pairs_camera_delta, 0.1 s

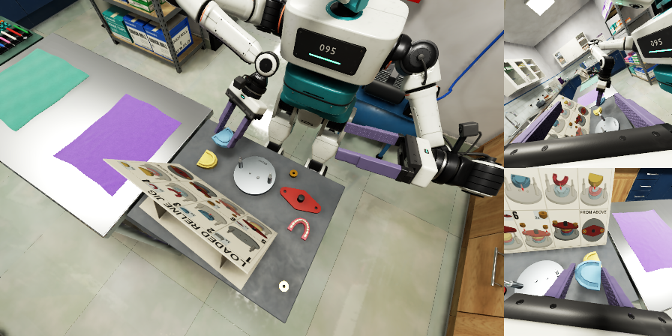R -89 -102 754, -51 70 50, -62 -70 35, 61. L 217 -64 527, -90 -33 29, 43 -53 73, 128. Base. Camera 736, 0 -45 -89

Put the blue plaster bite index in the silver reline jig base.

R: position x=+13 y=+12 z=-8 rotation rx=+0.0 ry=-6.7 rz=-13.4 grip=-10 | L: position x=+0 y=+0 z=+0 | base forward=+0 left=+0 turn_left=+0.0
